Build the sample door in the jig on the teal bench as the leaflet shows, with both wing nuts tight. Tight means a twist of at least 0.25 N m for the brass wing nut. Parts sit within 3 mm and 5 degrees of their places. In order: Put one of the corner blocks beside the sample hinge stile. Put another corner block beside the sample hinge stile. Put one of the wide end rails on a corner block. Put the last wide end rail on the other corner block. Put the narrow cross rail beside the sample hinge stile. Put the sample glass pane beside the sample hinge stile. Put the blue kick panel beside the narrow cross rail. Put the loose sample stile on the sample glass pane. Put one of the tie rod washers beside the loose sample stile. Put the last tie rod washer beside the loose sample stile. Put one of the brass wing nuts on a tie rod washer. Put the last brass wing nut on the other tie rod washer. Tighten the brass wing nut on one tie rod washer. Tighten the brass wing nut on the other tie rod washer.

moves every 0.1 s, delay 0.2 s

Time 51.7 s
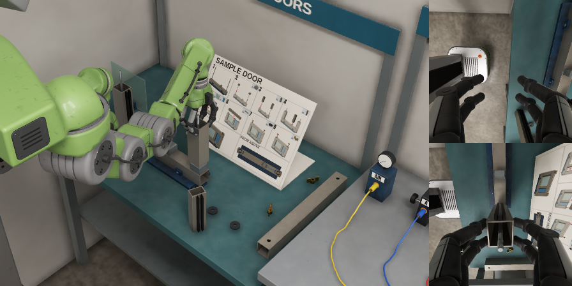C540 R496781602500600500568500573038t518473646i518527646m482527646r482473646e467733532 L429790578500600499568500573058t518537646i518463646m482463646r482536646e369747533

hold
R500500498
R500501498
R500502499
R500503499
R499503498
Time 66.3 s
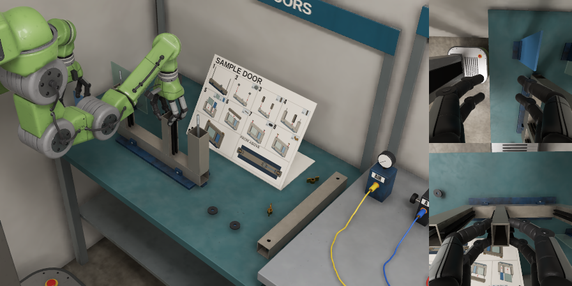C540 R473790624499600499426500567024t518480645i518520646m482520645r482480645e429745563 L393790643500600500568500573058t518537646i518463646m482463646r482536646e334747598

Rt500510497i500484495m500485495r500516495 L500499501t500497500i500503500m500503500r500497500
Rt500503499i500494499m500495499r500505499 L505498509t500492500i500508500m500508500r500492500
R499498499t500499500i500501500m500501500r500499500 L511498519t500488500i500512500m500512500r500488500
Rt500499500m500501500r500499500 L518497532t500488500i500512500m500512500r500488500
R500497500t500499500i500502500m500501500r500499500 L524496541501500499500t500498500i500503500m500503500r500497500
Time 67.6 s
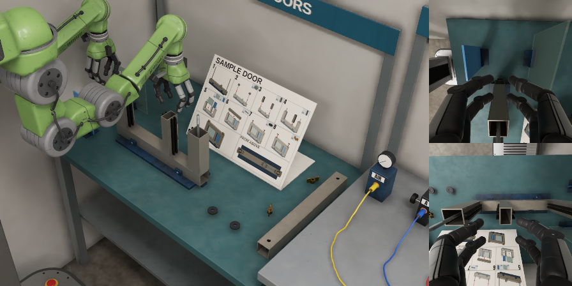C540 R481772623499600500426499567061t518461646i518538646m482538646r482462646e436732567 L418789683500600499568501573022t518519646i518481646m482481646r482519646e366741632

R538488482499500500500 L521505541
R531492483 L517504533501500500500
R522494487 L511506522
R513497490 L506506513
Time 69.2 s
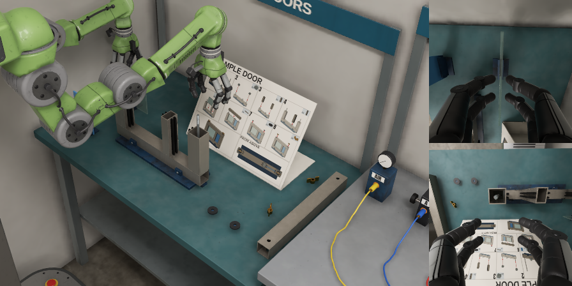C540 R504764615499600499426500567064t518459647i518540646m482540646r482459647e448721566 L431802707500600500568500573014t518515647i518485647m482485647r482515647e379732649

L499504499t500495500i500506500m500505500r500495500
Lt500495500i500506500m500505500r500495500
Lt500495500i500506500m500505500r500495500
Lt500500499i500501500m500501500r500494500
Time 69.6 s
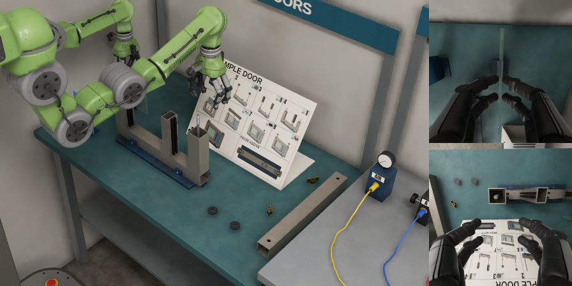C540 R504764615499600499426500567064t518459647i518540646m482540646r482459647e448721566 L431805707500600500568500573002t518509647i518491648m482490647r482509647e379733650

Lt500487493i500519490m500519491r500482491
Lt500475485i500535476m500535477r500467477
Lt500467477i500545463m500545463r500458464
L498497499t500468478i500544465m500544465r500459466
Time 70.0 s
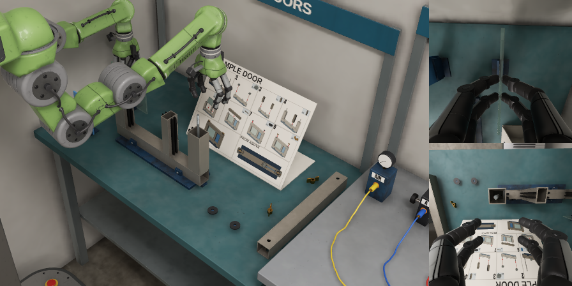C540 R504764615499600499426500567064t518459647i518540646m482540646r482459647e448721566 L431805707500600500568500574000t518507646i518492646m482492647r482506646e379733649

L498488498t500469479
L499479499m500543466
L500471498
L501466496
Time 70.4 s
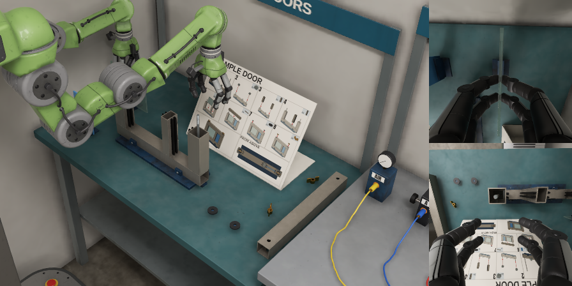C540 R504764615499600499426500567064t518459647i518540646m482540646r482459647e448721566 L431802707500600500568500573000t518506646i518492646m482492646r482506646e379733649

L506460490
L513455483
L519456474
L523458468
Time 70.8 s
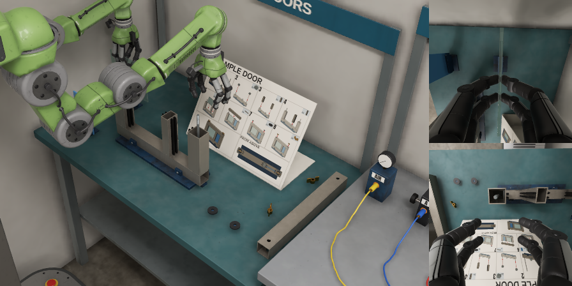C540 R504764615499600499426500567064t518459647i518540646m482540646r482459647e448721566 L433787704500600500568499574000t518506646i518492646m482492646r482506646e380729647

L524462465500501501500
L525462464
L525463463500500501500
L524463462
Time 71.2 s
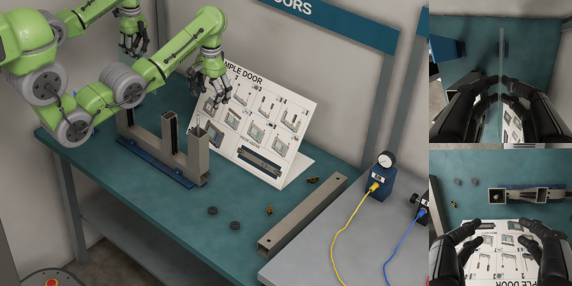C540 R504764615499600499426500567064t518459647i518540646m482540646r482459647e448721566 L445769689500600501568499573000t518506646i518492646m482492646r482506646e384722641

L523464461500500501500
L522464461500500501500
L521465459500500501500
L518466457500500501500
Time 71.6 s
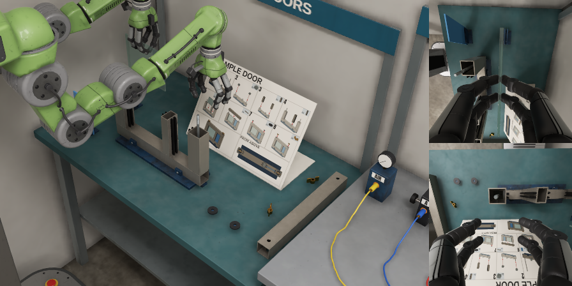C540 R504764615499600499426500567064t518459647i518540646m482540646r482459647e448721566 L453757675498600502568499573000t518506646i518492646m482492646r482506646e390712633

L513470456
L508475455500500501500e505487480
L499487455500500501500e498500479
L491497458e491506479
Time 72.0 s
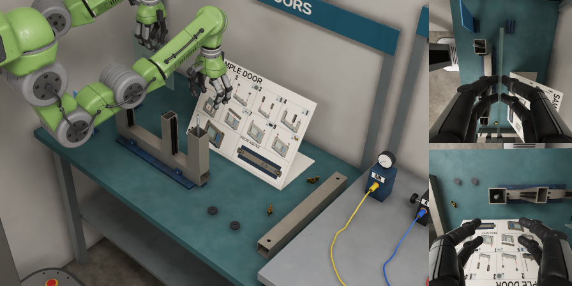C540 R504764615499600499426500567064t518459647i518540646m482540646r482459647e448721566 L460744655497600503568499573000t518506646i518492646m482492646r482506646e393703624

L485507466500500501500
L484514475
L488516485
L492513493
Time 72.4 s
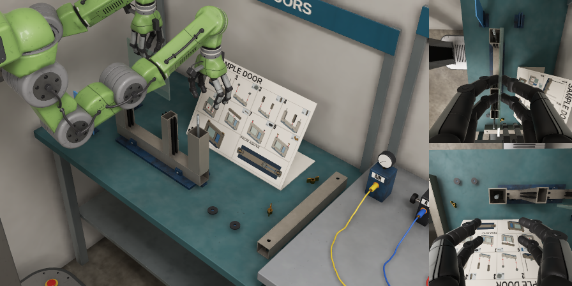C540 R504764614499600499426500567064t518459647i518540646m482540646r482459647e448721566 L455748642497600504568499573000t518506646i518492646m482492646r482506646e387708616

L496507498
L498502500
hold
Lt500470480m500543465r500460467
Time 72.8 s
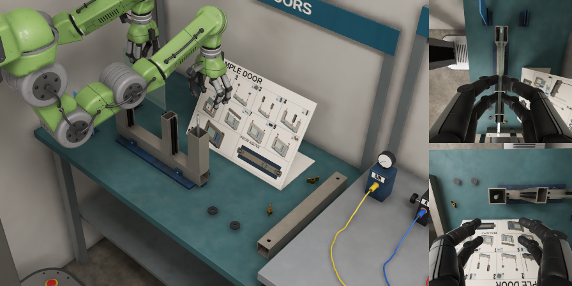C540 R504764615499600499426500567064t518459647i518540646m482540646r482459647e448721567 L454751641496600503568500573000t518506646i518492646m482492646r482506646e386711615

hold
hold
L497498500
R498499500 L496499500
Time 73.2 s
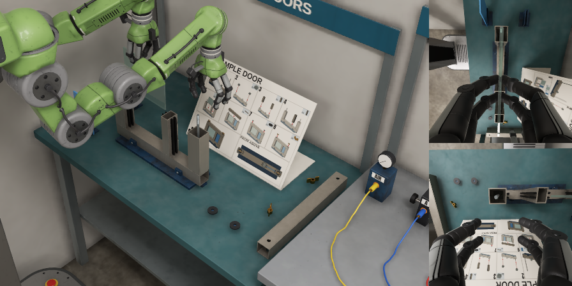C540 R504764614499600499426500567064t518459647i518540646m482540646r482459647e448721566 L454751641496600503568500573000t518506646i518492646m482492646r482506646e386711615

hold
hold
hold
L498499500
L499501501499500501500
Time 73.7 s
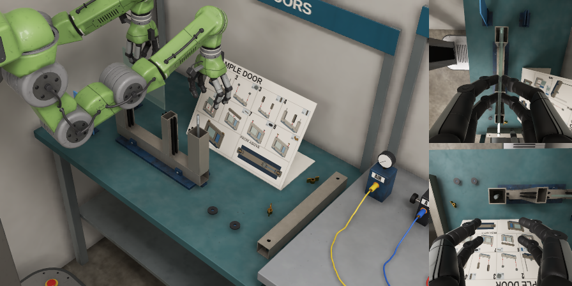C540 R504764615499600499426500567064t518459647i518540646m482540646r482459647e448721567 L453751641496600503568500573000t518506646i518492646m482492646r482506646e385711615

L499503501
L499503500499499500500
L498503499
L498502499
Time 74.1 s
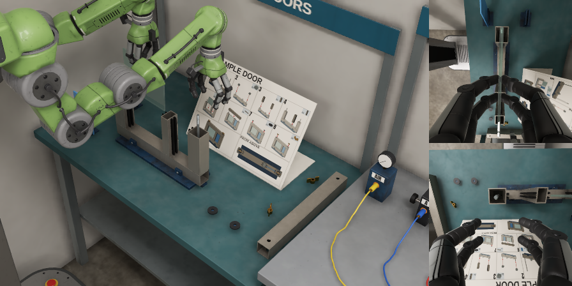C540 R504764615499600499426500567064t518459647i518540646m482540646r482459647e448721567 L454753641495600502567502574000t518506646i518492646m482492646r482506646e386711616

L498502499
L500502498
L500501498
L500500498
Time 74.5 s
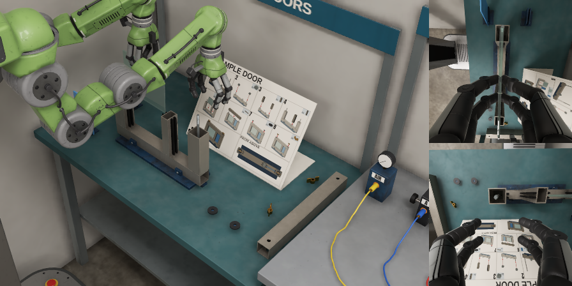C540 R504764615499600499426500567064t518459647i518540646m482540646r482459647e448721567 L454755641496600502567502574000t518506646i518492646m482492646r482506646e386713616

L499501499499500499500
L497502500499500498500
L496502502498500498500
L496502502498500498500
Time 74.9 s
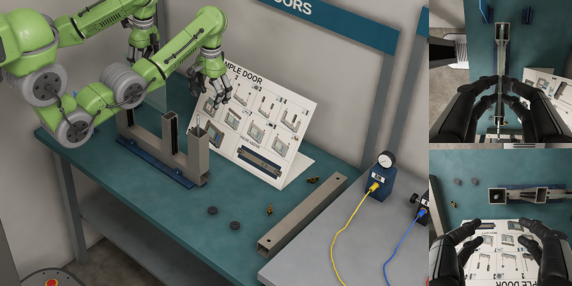C540 R504764615499600499426500567064t518459647i518540646m482540646r482459647e448721567 L454756641497600501567501574000t518506646i518492646m482492646r482506646e385714616

L496502502
L495503502499500499500
L496503502499500499500
L497504501
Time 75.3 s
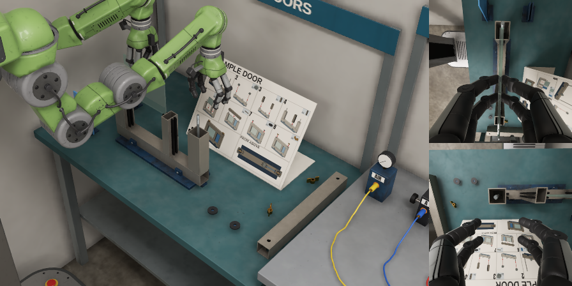C540 R504764615499600499426500567064t518459647i518540646m482540646r482459647e448721567 L453758642499600499567502574000t518506646i518492646m482492646r482506646e384716616

L497504500
hold
hold
L499500499
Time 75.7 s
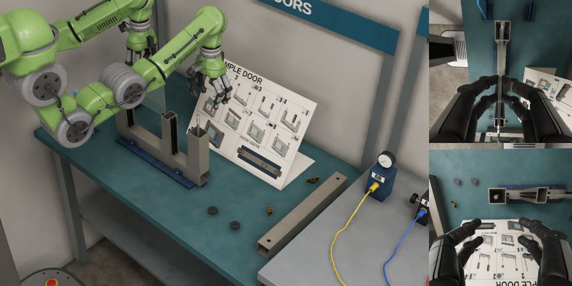C540 R504764615499600499426500567064t518459647i518540646m482540646r482459647e448721567 L453760642499600498567502574000t518506646i518492646m482492646r482506646e383717617

L499509499
L498520500
L498534500
L499543500
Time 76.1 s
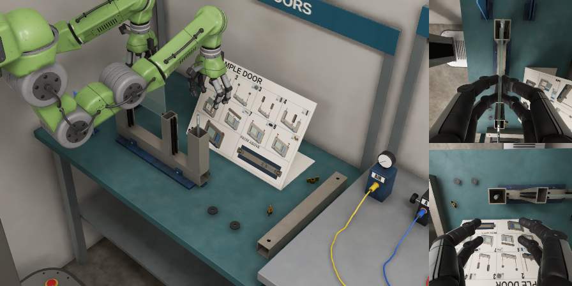C540 R504764615499600499426500567064t518459647i518540646m482540646r482459647e448721567 L453766642499600498568502574000t518506646i518492646m482492646r482506646e383720616

L499545500
L499542499
L499534499
L499526499501500498500t500471481i500544464
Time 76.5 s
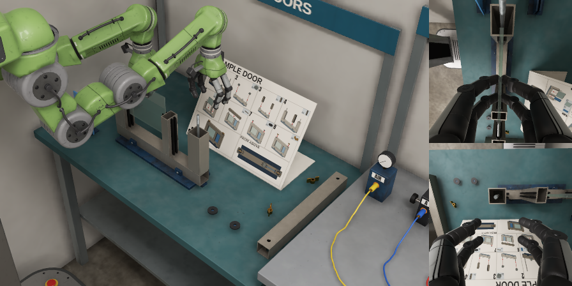C540 R504764615499600499426500567064t518459647i518540646m482540646r482459647e448721567 L453782642498600498567503574000t518506646i518492646m482492646r482506646e382731616

L499517500
L498511499
L499504500
hold
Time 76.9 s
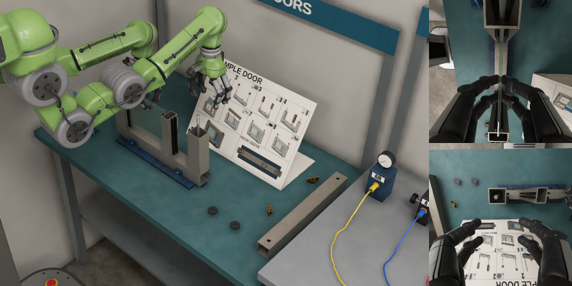C540 R504764615499600499426500567064t518459647i518540646m482540646r482459647e448721567 L453792642500600499567501574000t518506646i518492646m482492646r482506646e381736616

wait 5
L499498499
hold
hold
L499498500
hold
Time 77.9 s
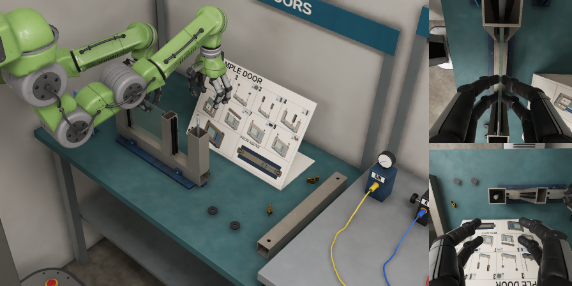C540 R504764615499600499426500567064t518459647i518540646m482540646r482459647e448721567 L454792642500600499567501574000t518507646i518492646m482492646r482506646e381737616

Lt500484492i500526485m500525485r500477486
L500498499t500501500i500501500m500501500r500499500
L500497499i500499500m500499500r500501500
Lt500501500i500499500m500499500r500501500
L499493500t500501499i500499499m500499499r500501499
L499484500t500502499i500499499m500499499r500502499
L496473502t500509500i500492499m500492499r500509500
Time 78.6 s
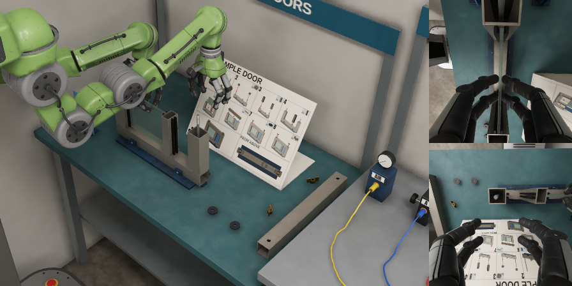C540 R504764615499600499426500567064t518459647i518540646m482540646r482459647e448721567 L454791642500600499567501574004t518509646i518489647m482489647r482509647e381736616

L492464506t500511501i500488500m500488500r500511501
L486460513i500490500m500491500
L480459521i500496500m500496500r500505500
L474462529
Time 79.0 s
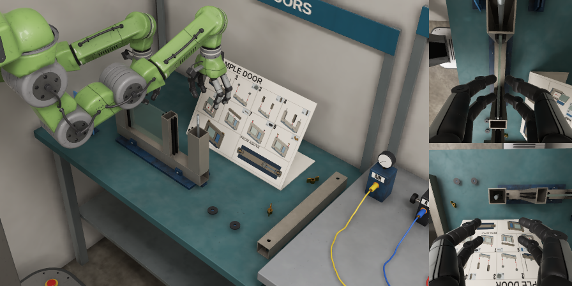C540 R504764615499600499426500567064t518459647i518540646m482540646r482459647e448721567 L453779644501600499568500574022t518518646i518481646m482481646r482517647e380730617

L472467534500501502500
L470474536r500501500
L467482535
L462494530
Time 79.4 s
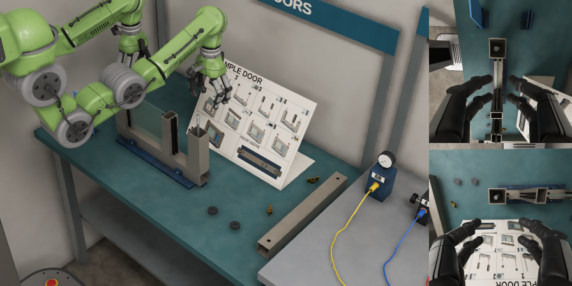C540 R504764615499600499426500567064t518459647i518540646m482540646r482459647e448721567 L441763658500600499568501573026t518520647i518479646m482479646r482520646e376722622

L458507523
L455518515
L455526509
L455531504
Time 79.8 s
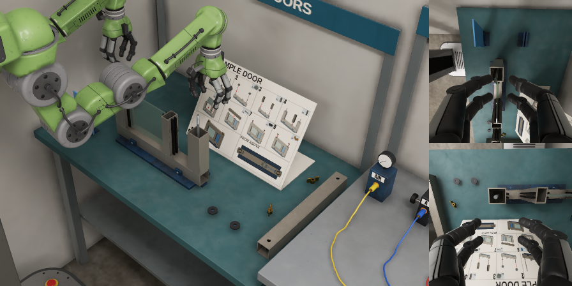C540 R504764615499600499426500567064t518459647i518540646m482540646r482459647e448721567 L425765668500600499568501573026t518521647i518479646m482479646r482521647e366725623

L457534501500500500500
L460536499501501500500
L463537498
L468534497
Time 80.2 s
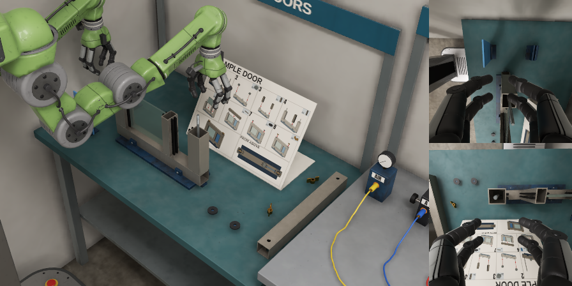C540 R504764615499600499426500567064t518459647i518540646m482540646r482459647e448721567 L409777670501600499568500573026t518521647i518479646m482479646r482521647e354737618

L474529497500500500500
L482523497
L490517498
L495510499
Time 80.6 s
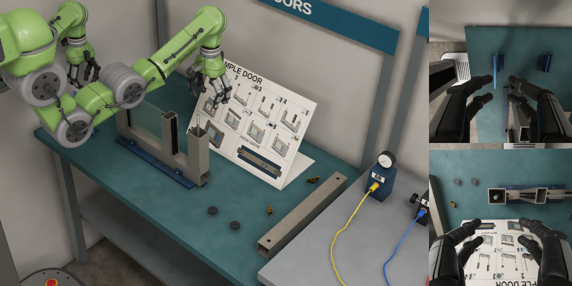C540 R504764615499600499426500567064t518459647i518540646m482540646r482459647e448721567 L397791669501600500569500573026t518521647i518479646m482479646r482521647e346746612

L498504499
hold
hold
hold
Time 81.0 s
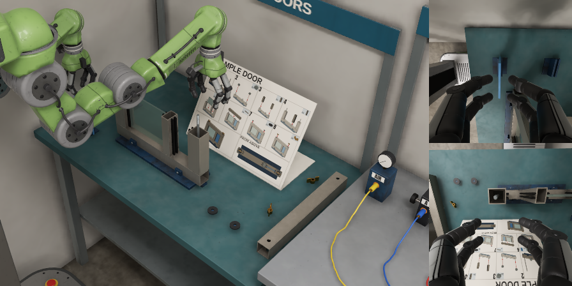C540 R504764615499600499426500567064t518459647i518540646m482540646r482459647e448721567 L395795668500600500569500573026t518521647i518479646m482479646r482521647e345747612

hold
hold
hold
L500500500
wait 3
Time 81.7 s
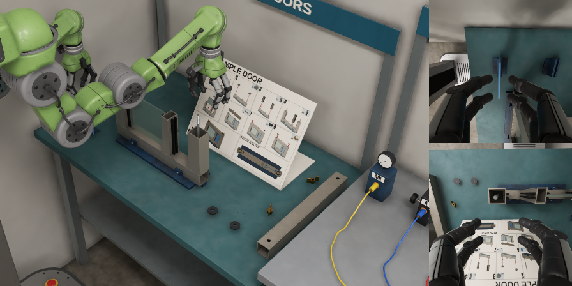C540 R504764615499600499426500567064t518459647i518540646m482540646r482459647e448721567 L396795669500600500569500573026t518521647i518479646m482479646r482521647e345747612

R501497489 L499509499t500495500i500505500m500504500r500495500
R503495476 L498519499
R505496461 L498522498500499500500t500495500m500504500r500495500
R506499451 L498517498t500495500i500505500m500504500r500495500
R506507446 L498512498t500495500i500505500m500504500r500495500
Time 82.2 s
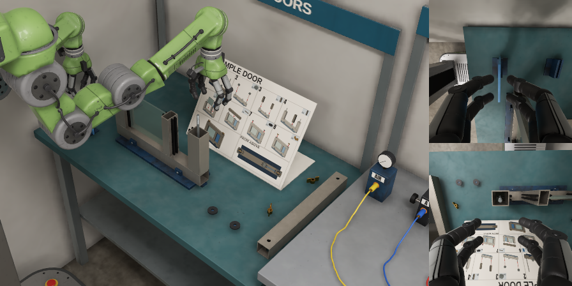C540 R506763606499600499426500567065t518459647i518540646m482540646r482459647e447721561 L395801669500600500568500573017t518516647i518483646m482482646r482516647e345750611

R505515446 L498508499t500495500i500505500m500504500r500495500
R503525449e488514474 L499504500t500495500i500505500m500504500r500495500
R501532453 Lt500495500i500505500m500504500r500495500
R500537456500500500500 Lt500495500i500505500m500504500r500495500
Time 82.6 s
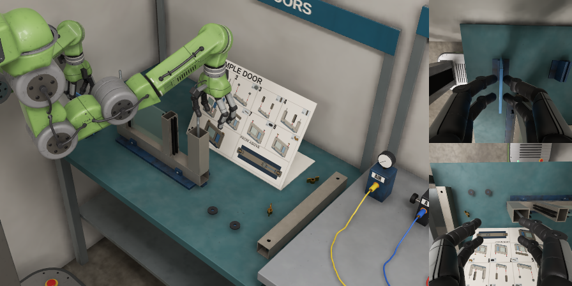C540 R508767587499600500426499567065t518459647i518540646m482540646r482459647e442726550 L395805668500600500568500573006t518510647i518488647m482486646r482511647e344752611

R500537460500500499500 Lt500500499i500500499m500504501r500495500
R500533466 Lt500498499i500502499m500501500r500499499
R500527473 Lt500486493i500520490m500517491r500482490
R500519481 Lt500474485i500536478m500533478r500466477
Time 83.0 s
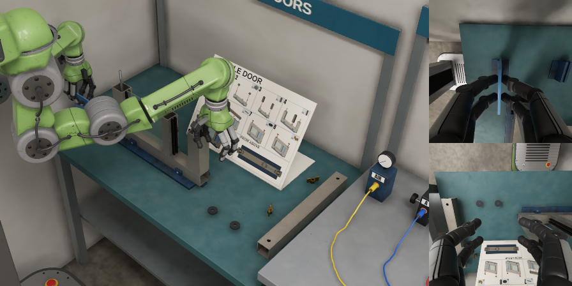C540 R508782569499600500426499567065t518459647i518540646m482540646r482459647e437735542 L395805668500600500568500573003t518508647i518489647m482489647r482508647e344751611

R500513487 L499498500t500468477i500545465m500543466r500457465
R499506493 L499490500t500469478m500541468r500458467
R499501497 L500480500i500544466
L501472500r500460468
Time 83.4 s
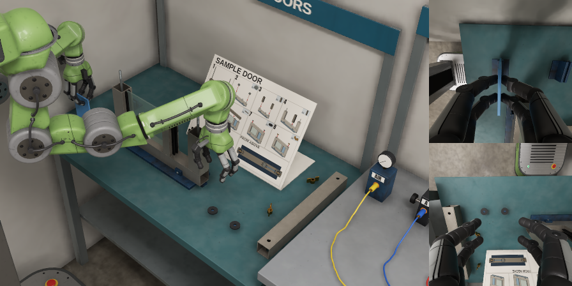C540 R509790562499600500426500567065t518459647i518540646m482540646r482459647e436739540 L395805668500600500568500573000t518505646i518491646m482491645r482505645e344751611

L504468503
L514468511
L526470520499500499500
L538477527
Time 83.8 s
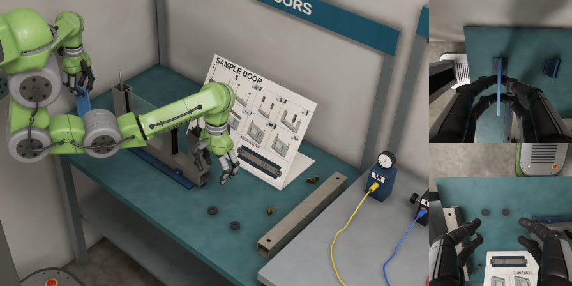C540 R508790562500600500426500567065t518459647i518540646m482540646r482459647e436739540 L398792670500600500568500573000t518505646i518491646m482491645r482505645e347745614

L544483529
L548484526499500499500
L549481520
L548474508500500498500
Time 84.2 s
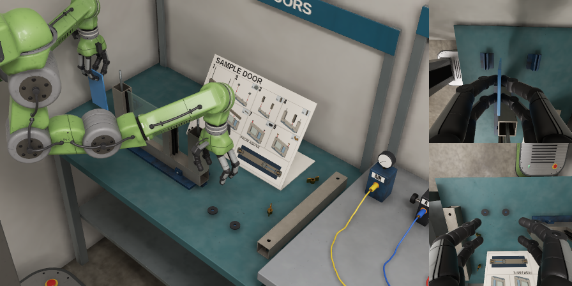C540 R509790562500600500426500567065t518459647i518540646m482540646r482459647e436739540 L413784680501600498568501573000t518505646i518491646m482491645r482505645e362736628

L544468496
L539463484500499498500
L535462475500499498500
L532463468500500498500
